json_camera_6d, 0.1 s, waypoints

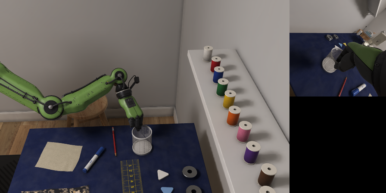R -32 129 1289, 6 85 52, 48 43 -76, 0, tips 15 40 124, 17 54 126, 6 45 63, -10 43 56. Camera 980, 0 -79 -61
{"arm": {"position": [-0.032, 0.129, 1.289], "rotation": [0.873, -0.295, 0.389, 0.485, 0.434, -0.759], "gripper": 0.000, "thumb": [0.015, 0.040, 0.124], "index": [0.017, 0.054, 0.126], "middle": [0.006, 0.045, 0.063], "ring": [-0.010, 0.043, 0.056]}}

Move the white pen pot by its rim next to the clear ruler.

{"arm": {"position": [-0.032, 0.128, 1.290], "rotation": [0.873, -0.294, 0.389, 0.484, 0.433, -0.760], "gripper": 0.000, "thumb": [0.015, 0.039, 0.124], "index": [0.017, 0.055, 0.126], "middle": [0.006, 0.045, 0.063], "ring": [-0.010, 0.042, 0.056]}}
